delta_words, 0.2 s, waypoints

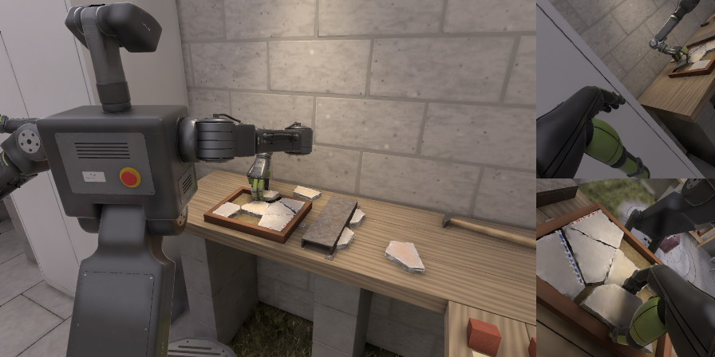R -34 555 1107, 1 100 -2, -37 -1 -93, 54, tips 14 12 124, 24 81 125, 7 82 125, -10 43 56, -22 42 51. L -758 320 1042, 41 88 24, -77 47 -44, 96, tips 15 12 123, 21 -106 124, 4 -106 125, -13 -107 122, -28 -104 102. Base. Camera 603, -1 41 91, 100 2 0

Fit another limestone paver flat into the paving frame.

R right 8 near 2 tipaway 0 close 15t503541489i499479496m499478494r500500500l500500500 L right 0
